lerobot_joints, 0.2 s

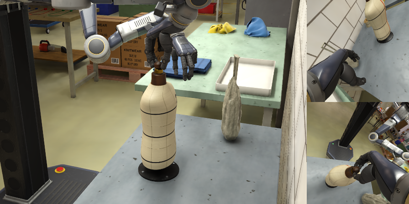R joints 18 92 -94 38 123 -114 -127, 529 -160 346, -1 0 -100, -89 45 1, 17, tips 15 31 124, 24 63 125, 6 62 124, -10 40 62, -21 40 56. L joints -35 34 62 95 10 -97 -69, 511 160 210, 6 -6 -100, -69 71 -9, 66, tips 15 -6 124, 24 -87 126, 6 -87 125, -10 -40 66, -21 -39 60. Torso joints 522. Base. Camera 844 -1123 659, -30 87 -39, 95 33 0
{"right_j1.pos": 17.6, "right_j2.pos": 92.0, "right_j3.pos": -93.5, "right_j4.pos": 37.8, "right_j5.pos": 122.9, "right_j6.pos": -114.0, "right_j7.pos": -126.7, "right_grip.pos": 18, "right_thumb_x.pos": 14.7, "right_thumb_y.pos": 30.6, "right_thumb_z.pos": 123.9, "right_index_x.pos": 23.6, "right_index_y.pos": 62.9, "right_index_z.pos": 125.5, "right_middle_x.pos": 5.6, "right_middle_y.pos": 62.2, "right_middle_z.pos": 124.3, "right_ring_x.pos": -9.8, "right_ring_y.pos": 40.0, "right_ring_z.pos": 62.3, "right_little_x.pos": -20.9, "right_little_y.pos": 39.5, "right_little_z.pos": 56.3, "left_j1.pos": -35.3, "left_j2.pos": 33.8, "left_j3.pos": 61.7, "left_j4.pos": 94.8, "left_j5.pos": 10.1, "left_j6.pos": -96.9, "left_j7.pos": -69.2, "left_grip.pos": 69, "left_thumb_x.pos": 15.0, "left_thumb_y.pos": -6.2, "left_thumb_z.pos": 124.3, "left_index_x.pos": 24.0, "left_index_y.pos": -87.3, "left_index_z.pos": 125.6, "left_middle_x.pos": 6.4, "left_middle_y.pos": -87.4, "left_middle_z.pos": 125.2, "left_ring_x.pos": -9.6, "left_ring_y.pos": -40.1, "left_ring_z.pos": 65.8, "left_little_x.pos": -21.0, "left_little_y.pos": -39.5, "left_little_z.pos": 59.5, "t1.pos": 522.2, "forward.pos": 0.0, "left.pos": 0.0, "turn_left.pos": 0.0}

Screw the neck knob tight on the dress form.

{"right_j1.pos": 24.3, "right_j2.pos": 91.7, "right_j3.pos": -92.4, "right_j4.pos": 44.8, "right_j5.pos": 127.2, "right_j6.pos": -105.0, "right_j7.pos": -111.2, "right_grip.pos": 2, "right_thumb_x.pos": 17.1, "right_thumb_y.pos": 51.1, "right_thumb_z.pos": 117.2, "right_index_x.pos": 21.5, "right_index_y.pos": 51.8, "right_index_z.pos": 121.3, "right_middle_x.pos": 5.6, "right_middle_y.pos": 55.6, "right_middle_z.pos": 121.3, "right_ring_x.pos": -9.8, "right_ring_y.pos": 40.1, "right_ring_z.pos": 59.6, "right_little_x.pos": -20.9, "right_little_y.pos": 39.5, "right_little_z.pos": 54.9, "left_j1.pos": -35.3, "left_j2.pos": 33.8, "left_j3.pos": 61.7, "left_j4.pos": 94.8, "left_j5.pos": 10.1, "left_j6.pos": -96.9, "left_j7.pos": -69.1, "left_grip.pos": 69, "left_thumb_x.pos": 15.0, "left_thumb_y.pos": -6.1, "left_thumb_z.pos": 124.3, "left_index_x.pos": 24.1, "left_index_y.pos": -87.7, "left_index_z.pos": 125.7, "left_middle_x.pos": 6.3, "left_middle_y.pos": -87.9, "left_middle_z.pos": 125.2, "left_ring_x.pos": -9.6, "left_ring_y.pos": -40.0, "left_ring_z.pos": 65.8, "left_little_x.pos": -20.8, "left_little_y.pos": -39.5, "left_little_z.pos": 59.5, "t1.pos": 522.0, "forward.pos": 0.0, "left.pos": 0.0, "turn_left.pos": 0.0}
